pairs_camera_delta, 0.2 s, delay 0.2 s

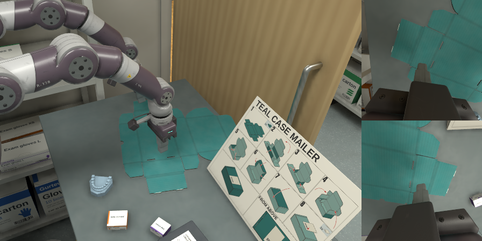R -58 88 1064, 0 75 66, 56 54 -62, 0. L -153 -83 1270, 13 71 69, 41 60 -69, 0. Base. Camera 846, 4 -76 -64

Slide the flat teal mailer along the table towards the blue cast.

R: position x=+1 y=+4 z=-4 rotation rx=+0.3 ry=-0.1 rz=+0.1 | L: position x=+2 y=+2 z=-5 rotation rx=+0.4 ry=-0.1 rz=+0.1 | base forward=+0 left=+0 turn_left=+0.0
